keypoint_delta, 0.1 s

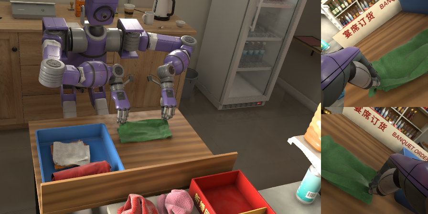R -35 870 1269, 6 100 -5, 41 -7 -91, 0, tips 15 38 126, 20 51 126, 4 48 126, -13 47 122. L 154 871 1341, -1 100 -8, -33 7 94, 0, tips 15 -41 125, 20 -49 125, 4 -49 126, -13 -47 122. Base. Camera 927, 8 52 85, 99 -16 0

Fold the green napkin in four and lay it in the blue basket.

R503492490501500502501500502t501521493i499490496m501494497r500500500 L505491492499501500499501500t501482493i500509496m501507496r500500500 B500500500
